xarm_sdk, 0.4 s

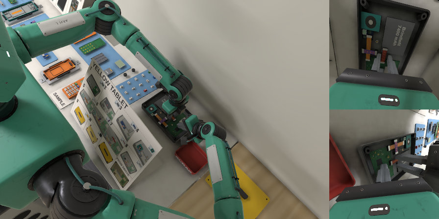R 539 -175 20, -1 66 -75, 0 75 66, 0. L 540 -115 32, -1 0 -100, 100 1 -1, 20. Base. Camera 114 -391 948, 40 30 -87, 74 -66 11
right.set_servo_cartesian([538.7, -175.4, 20.2, 138.9, -0.3, -179.8])
right.set_gripper_position(0)
left.set_servo_cartesian([540.3, -115.0, 31.8, -179.7, -0.1, 90.4])
left.set_gripper_position(154)
base.move(0.0, 0.0, 0.0)

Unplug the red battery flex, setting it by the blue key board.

right.set_servo_cartesian([538.3, -176.6, 7.8, 140.1, -0.6, -180.0])
left.set_servo_cartesian([541.6, -114.8, 23.8, -179.7, -0.1, 90.3])
base.move(0.1, 0.1, 0.0)
